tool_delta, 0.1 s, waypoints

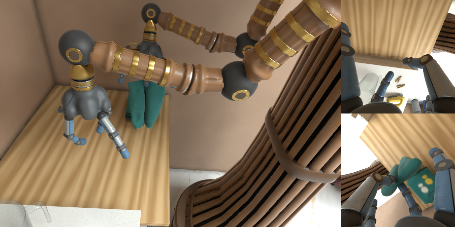R -45 530 848, 1 94 -33, -2 33 94, 3, tips 0 -14 176, 115 0 177, 1 9 173, -116 0 177. L -188 514 489, 0 100 0, 58 0 82, 43, tips 0 31 179, 146 0 157, 0 -31 178, -146 0 157. Camera 827, 7 63 77, 99 -12 0

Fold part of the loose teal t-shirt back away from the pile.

R501500500501500500497t500509495i501500500m499491495r500500500 L500500500500500500499t500500500i499500501m500501500r500500500
